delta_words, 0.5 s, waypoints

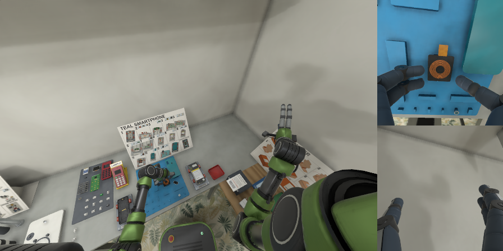R 470 433 457, 34 -20 92, -33 -94 -8, 126, tips 0 -75 146, 12 74 147, -12 74 147. L -164 921 321, 3 100 2, 91 -4 42, 47, tips 0 33 129, 12 -32 131, -12 -32 131. Base. Camera 1707, 0 73 68, 100 0 0

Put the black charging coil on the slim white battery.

R right 0t500500500i500500500m500500500 L down 26 away 1 tipaway 0 open 1t500501500i500501500m500501500 B500500500
